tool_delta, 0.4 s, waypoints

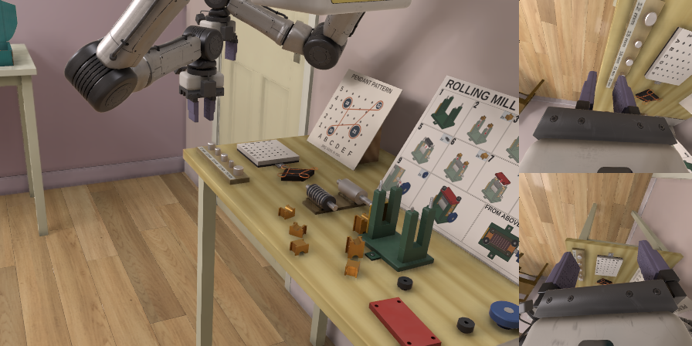R -104 323 1585, 0 100 0, 70 0 72, 94. L -119 403 1280, 0 100 0, 87 0 49, 29. Base. Camera 1342, 2 39 92, 100 -6 0

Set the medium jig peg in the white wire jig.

R500500500 L465553523500500508500
